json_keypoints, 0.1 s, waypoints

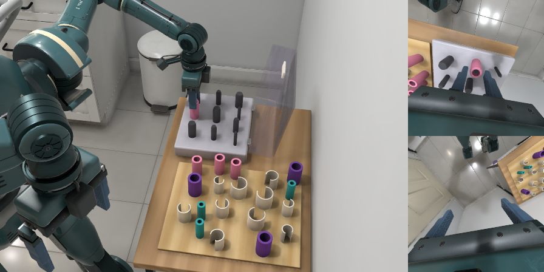R 404 -103 443, 0 0 -100, 0 100 0, 110. L 196 540 108, 0 0 -100, -38 92 0, 37. Base. Camera 765 -342 1040, -36 59 -72, 86 52 0
{"right": {"points": [403.9, -103.3, 562.5, 403.8, -168.2, 442.5, 404.0, -38.2, 442.5]}, "left": {"points": [195.8, 540.5, 227.6, 185.5, 566.2, 107.5, 207.1, 514.0, 107.7]}, "base": [0.0, 0.0, 0.000]}

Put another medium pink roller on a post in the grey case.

{"right": {"points": [403.9, -103.4, 562.5, 403.8, -168.4, 442.4, 404.1, -38.4, 442.5]}, "left": {"points": [206.5, 531.5, 251.2, 195.5, 558.5, 131.4, 217.0, 506.2, 131.0]}, "base": [-0.2, 0.0, 0.000]}
